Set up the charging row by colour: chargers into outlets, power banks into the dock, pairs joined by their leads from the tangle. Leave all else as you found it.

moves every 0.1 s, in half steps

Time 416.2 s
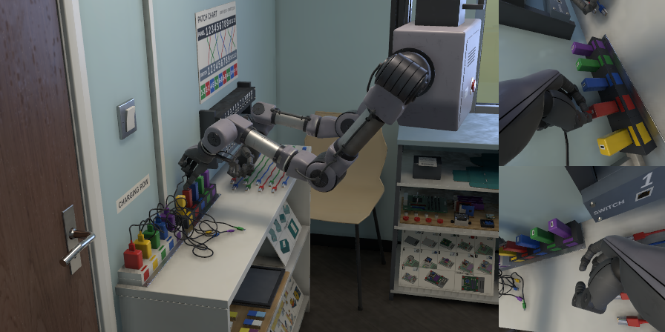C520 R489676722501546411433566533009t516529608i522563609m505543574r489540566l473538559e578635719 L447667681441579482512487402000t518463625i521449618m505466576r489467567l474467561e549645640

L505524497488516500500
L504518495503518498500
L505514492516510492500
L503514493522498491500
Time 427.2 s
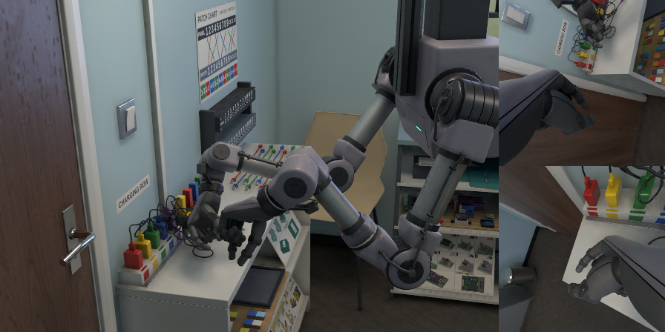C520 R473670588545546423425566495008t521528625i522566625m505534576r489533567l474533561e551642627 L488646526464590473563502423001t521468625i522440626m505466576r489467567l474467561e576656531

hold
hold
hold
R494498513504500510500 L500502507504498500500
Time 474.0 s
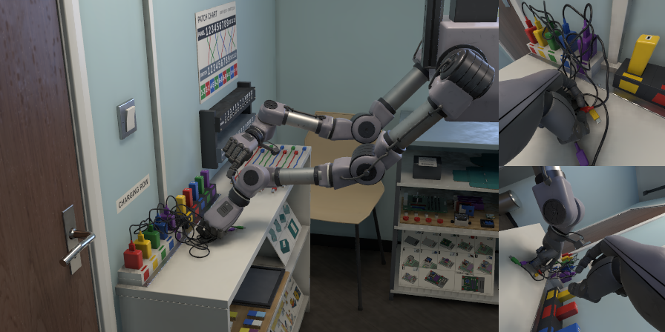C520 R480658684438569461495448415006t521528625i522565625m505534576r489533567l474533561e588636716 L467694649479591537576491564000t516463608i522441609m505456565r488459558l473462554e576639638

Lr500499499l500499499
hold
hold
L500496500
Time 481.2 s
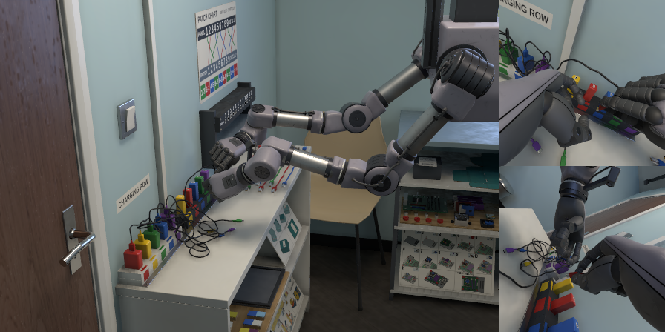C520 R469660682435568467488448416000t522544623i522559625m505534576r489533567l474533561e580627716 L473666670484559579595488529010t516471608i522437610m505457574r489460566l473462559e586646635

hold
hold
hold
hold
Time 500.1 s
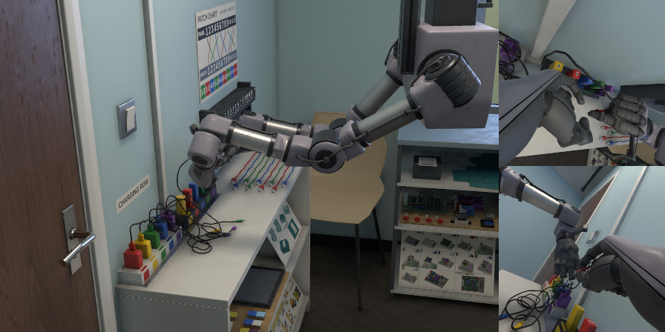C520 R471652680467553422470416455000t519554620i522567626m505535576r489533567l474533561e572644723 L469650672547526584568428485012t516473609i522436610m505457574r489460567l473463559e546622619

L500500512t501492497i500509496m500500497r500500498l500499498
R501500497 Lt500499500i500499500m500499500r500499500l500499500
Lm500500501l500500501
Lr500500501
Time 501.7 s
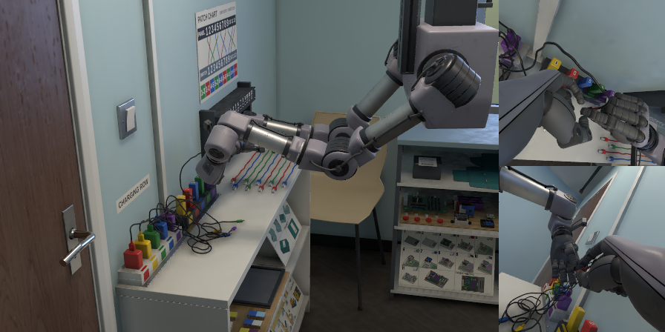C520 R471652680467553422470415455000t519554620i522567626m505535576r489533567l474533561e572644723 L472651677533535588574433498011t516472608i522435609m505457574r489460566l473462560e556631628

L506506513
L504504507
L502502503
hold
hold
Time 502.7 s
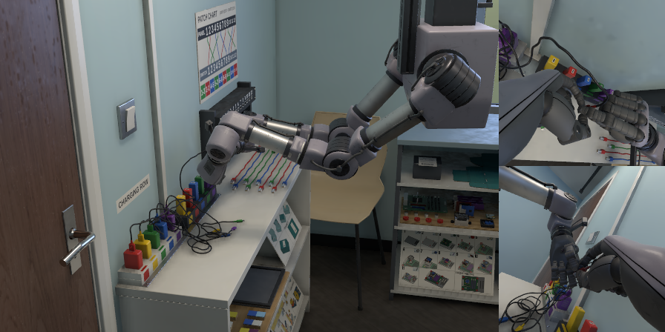C520 R471652680467553422470416455000t519554620i522567626m505535576r489533567l474533561e572644723 L473652679533535588574433498004t515467609i522440610m505457574r489460566l473462560e557631629

Lt500501499i500501499m500500499r500500499l500500499
Lt501497498i500503498m500500497r500500497l500500498
Lt500498499i500502499m500500499r500500499l500500499
Lt500496499i499505499m500500498r500500498l500500498
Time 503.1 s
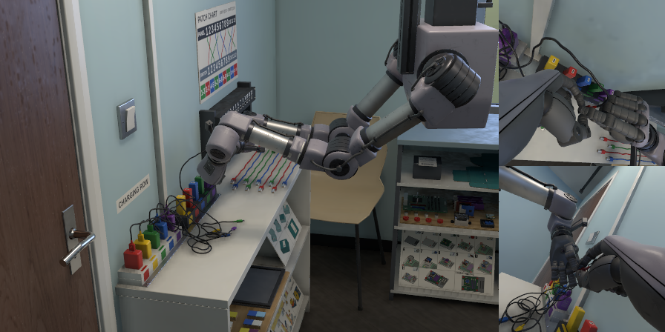C520 R471652680467553422470415455000t520554619i522567626m505535576r489533567l474533561e572644723 L473652678533535588574433498004t516468608i522442609m505457572r489460564l473462558e557631629

Lt500496499i499505498m500500497r500500497l500500497
Li500505498
Rt506517490 Lt501498500i500501500m500500503r500500503l500500502
Rt508517490 Lt501496498i500504498m500500502r500500502l500500502
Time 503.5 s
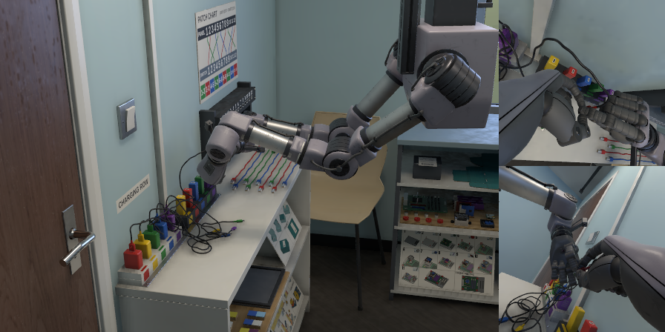C520 R472652680467553422470415455000t520554619i522567626m505535576r489533567l474533561e572644723 L472652678533535588574433498003t515467608i522443609m505456570r489460562l473462556e557631629

Rt509517490 Lt501495498m500500497r500499498l500499498
Lt500498499i500501499m500500501r500500501l500500501
Lt501495499i500503499m500500501r500500501l500500501
Rt504517490 Lm500500498r500499498l500499498
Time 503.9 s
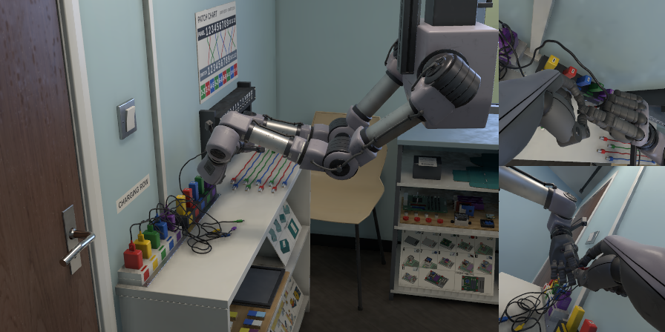C520 R471652681467553422470416455000t525554620i522568626m505534575r489533567l474533561e572644723 L473652678533535588574433498002t515467608i522444609m505457572r489460564l473462558e557631629

Lt502494498m500500497r500500497l500500498
Li500503498m500500497r500500497l500500498
Lm500500497r500500497l500500498
Lm500500497
Rt497495503i499493498 Lt501499500i500500501m500500506r500501506l500501505
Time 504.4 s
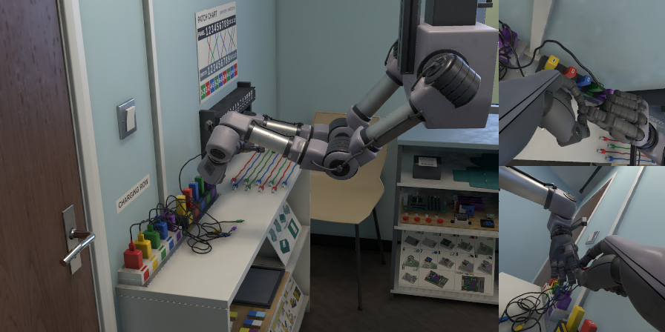C520 R471652681467553422470416455000t525554620i522568626m505534575r489533567l474533561e572644723 L473652678533535588574433498002t515467608i522444609m505457567r488459559l473462554e557631629

Rt494474506i501508500 Lt501496499i500502499m500500506r500501506l500501505
Rt492464506i501512500 Lt501494498i499505498m500499501r500499501l500500501
Rt494466503i501515500 Lm500500497r500500497
Rt500492500i500502500 Lm500500497r500500497
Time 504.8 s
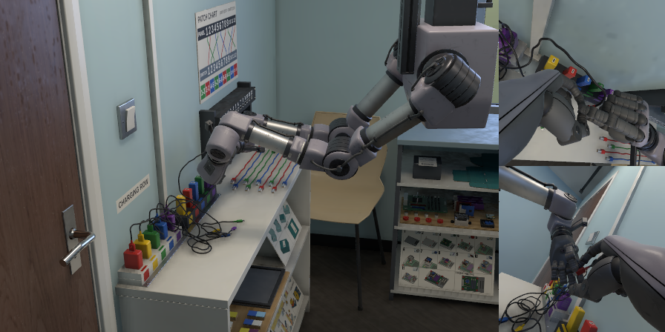C520 R471652680467553422470415456014t518527626i523576626m505534576r489533567l474533561e572644723 L473652679533535588574433498000t515465608i522444609m505456570r489459563l473462557e557631629

Rt503508499i499495500 Lm500500497r500500497l500500498
Rt503513499i499493500 Lm500500497l500500498
Rt502509499 Lm500500497r500499497l500500498
Lm500500497r500499497l500499498
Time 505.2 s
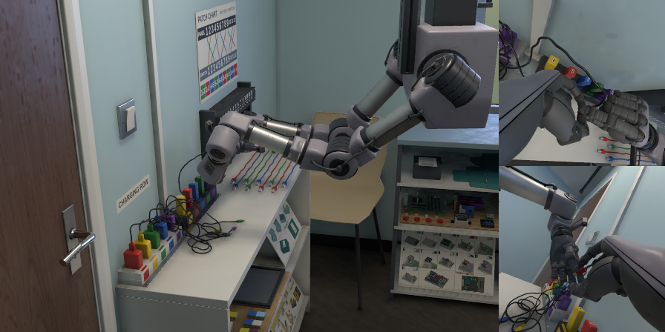C520 R471652680467553422470415456009t520530625i523574626m505534576r489533567l474533561e572644723 L473652679533535588574433498000t515465608i522444609m505456566r488459559l473462554e557631629

hold
hold
R501496506 Lm500499498r500499499l500499498
R506492513
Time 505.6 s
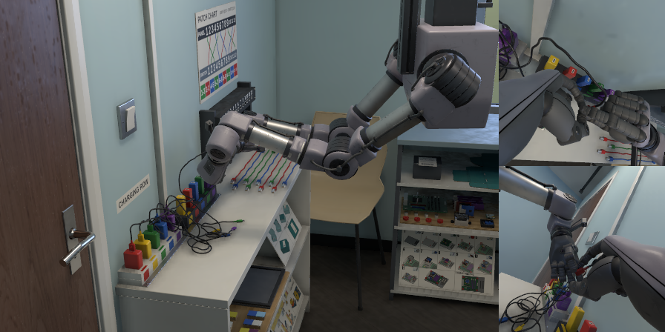C520 R472652681467553422470415456007t521532625i523573626m505534576r489533567l474533561e572644724 L473652678533535588574433498000t515465608i522444609m505456564r488458557l473461552e557631629

R508488521
R509484522501500497500i500499499
R507480512509506492500i500497499
R504474500518514487500i500498499
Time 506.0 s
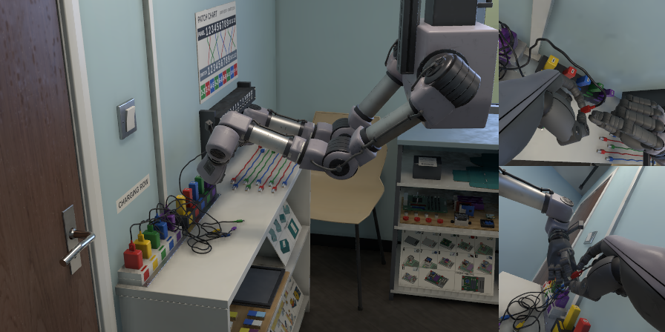C520 R473648685467558425466419453006t521532625i523572625m505534576r489533567l474533561e574645726 L473652679533535588574433498000t515465608i522444609m505455562r488458556l472461551e557631629

R502472492523518483500i500500501
R501472494523518483500i500501500
R500470496523518483500i500501500 Li499505497l500499500
R500472496524520482500
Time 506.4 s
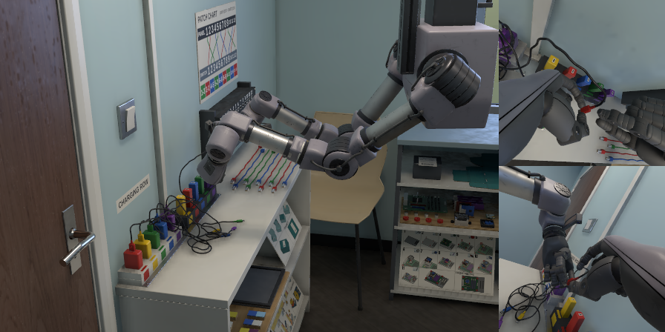C520 R473642684466573440450433446006t521532625i523572625m505534576r489533567l474533561e577648719 L473652679533535588574433498000t515465608i522444609m505455562r488458556l472460551e557631629

R500474493524520482500
R500474493523518483500
R499472494524518482500
R497472495524518482500
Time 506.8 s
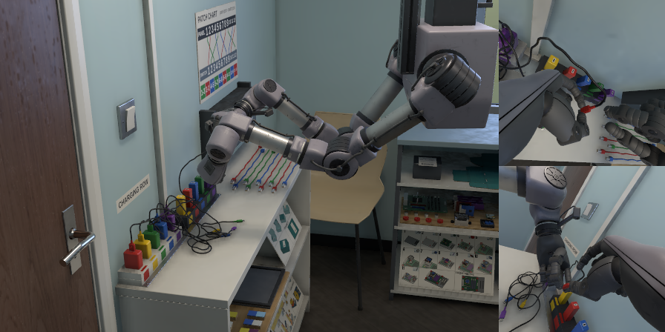C520 R474638683469584456436447444006t521532625i523572625m505534576r489533567l474533561e573646707 L473652679533535588574433498000t515465608i522444609m505455562r488458556l472460551e557631629

R499476494524518482500
R500476496523516483500
R501484497515510490500
R500494500507504496500
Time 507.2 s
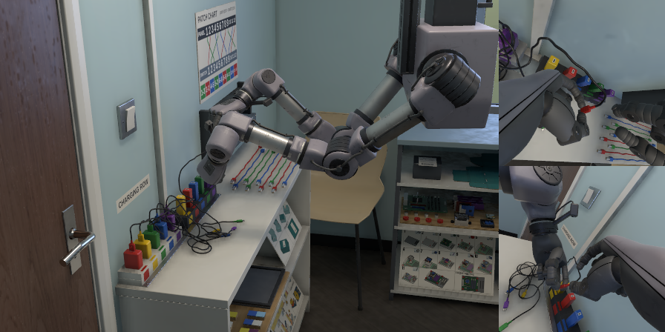C520 R474634683474593472425463445006t521532625i523572625m505534576r489533567l474533561e569641696 L472652678533535588574433498000t515465608i522444609m505455562r488458556l472460551e557631629

hold
hold
hold
Rt500495501i501505501m500501500
Rt498482503i501515503m500503500r500501500
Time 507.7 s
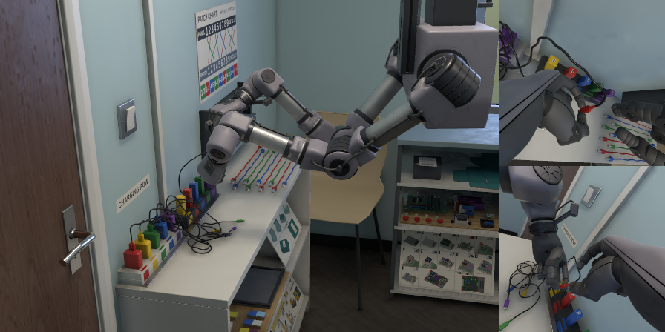C520 R474634683475593473425463445011t520529625i523576626m505535576r489533567l474533561e568641696 L473652679533535588574433498000t515465608i522444609m505455562r488458556l472460551e557631629

Rt496467501i502525501m500506499r500503500l500502500
Rt495463497i502525498m500507499r500505501l499503500
Rt497473496i502516497m500506499r500505501l499503500
Rr500504499l499503499
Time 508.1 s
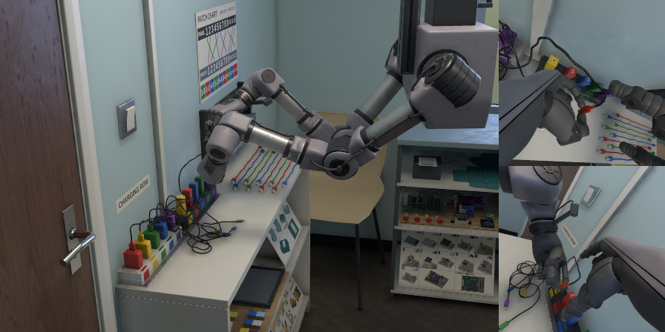C520 R474634683475593473425463445068t516490624i526604625m505543574r489538568l473536560e568641696 L473652679533535588574433498000t515465608i522444609m505455562r488458556l472460551e557631629

hold
hold
R499502498t500505501i500498500
R499502498500498500500t500509501i500495501
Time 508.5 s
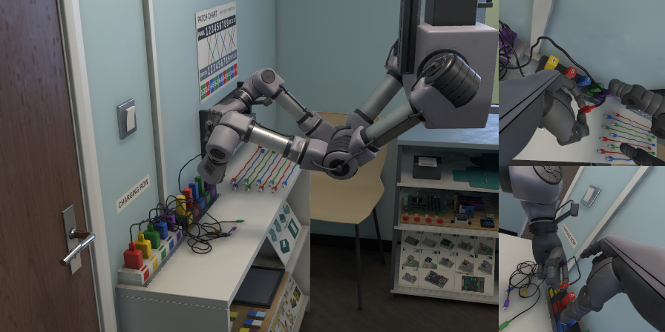C520 R474634683475593473425463445067t516491624i526602625m505543574r489540566l473537559e568641696 L473652679533535588574433498000t515465608i522444609m505455562r488458556l472460551e557631629

R499502498t499512501i499492501
R499502498503498501500t499511500i499491500
R499502498503496501500t500511500i499490500
R499502498t500511500i499490500
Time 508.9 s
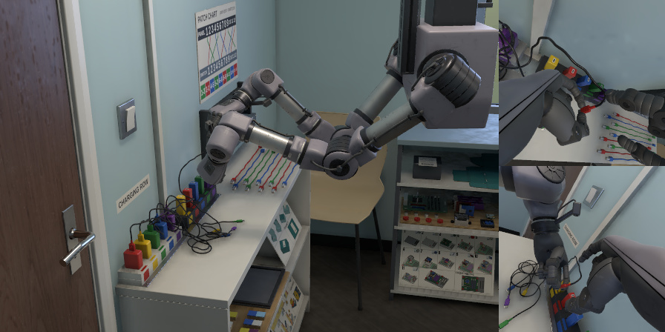C520 R473634683475593473426464443046t515506624i524591626m505543574r489540566l473537559e568640696 L473652678533535588574433498000t515465608i522444609m505455562r488458556l472460551e557631629

R500502500500498500500t500511500i499490500
R499504498500498500500t500511500i499490500
R499504498502498499500t500511500i499490500
R499502498502498499500t500509500i499489500
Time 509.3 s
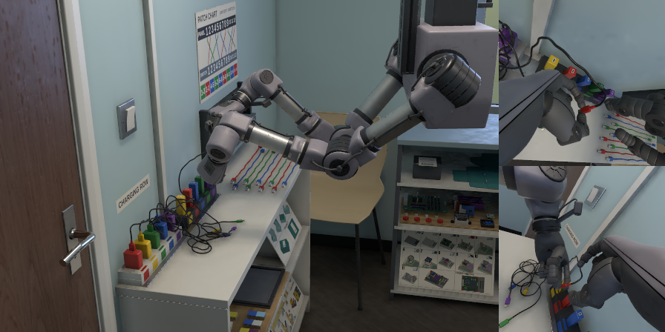C520 R473635682476593474427465441026t515519624i523577626m505543574r489540566l473537559e568640696 L473652679533535588574433498000t515465608i522444609m505455562r488458556l472460551e557631629

R499502498502496499500t500507500i499489500
R499504498t500507500i499489500
R500504500500498500500t500502500i500494500
R499502498500498500500t500503500i500496500
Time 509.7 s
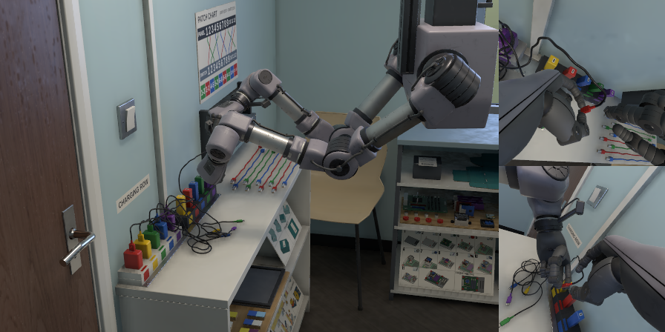C520 R473636682477594474428465440014t515526624i522566626m505543574r489540566l473537559e567640696 L473652679533535588574433498000t515465608i522444609m505455562r488458556l472460551e557631629

R499502498t500504499i499494498
R499502498503498501500t501517495i498482493m500500498r500500498l500501498
R499502498503496501500t500501500i500501500m500500501r500501500l500501500
R499502498t501506499i500496499m500500499r500500499l500500499
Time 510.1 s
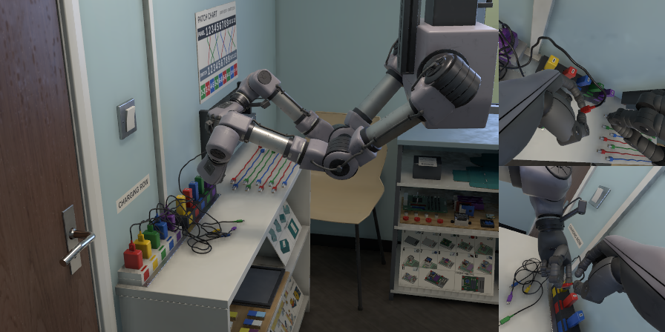C520 R473636682477594474430466438002t515534623i521558623m505543574r489540565l473538559e567640696 L473652678533535588574433498000t515465608i522444609m505455562r488458556l472460551e557631629

R497502499500498500500t500493502i501510503m500500501r500500501l500500501
R499504498500498500500
Rl500500501
R500500500i500502501
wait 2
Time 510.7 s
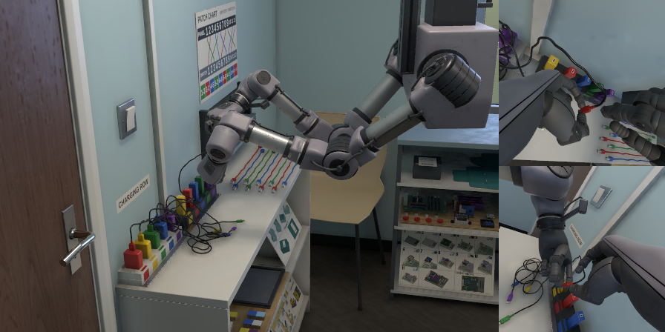C520 R473637682477594474430466437010t515529624i522565626m505543574r489540566l473538559e567640697 L473652679533535588574433498000t515465608i522444609m505455562r488458556l472460551e557631629

R497516495503496501500
R492532491504494500500
R491538489503496501500
R492536491
